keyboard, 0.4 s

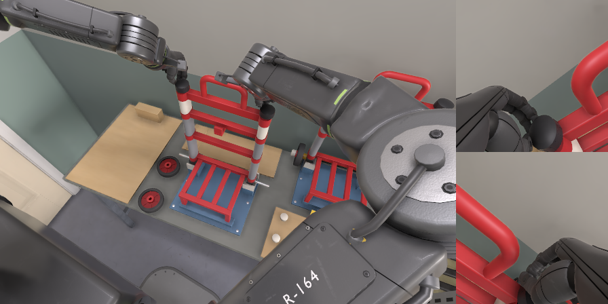R 87 437 434, 1 100 0, 47 -1 88, 0, tips 23 43 98, 18 45 104, 9 51 105, -9 36 47, -18 35 43. L -131 433 519, 1 100 1, -24 1 -97, 1, tips 1 -38 97, 20 -53 104, 6 -50 102, -9 -36 47, -18 -35 42. Base. Camera 890, 0 83 56, 100 0 0

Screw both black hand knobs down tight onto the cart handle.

R> r1 s1 q3 z48 thumb -5 -41 10 index 2 31 5 middle 0 32 7 ring 0 -2 7 little 1 -2 7 L> d1 r1 s2 q5 z30 thumb 6 20 3 index -1 -12 1 middle -1 -5 0
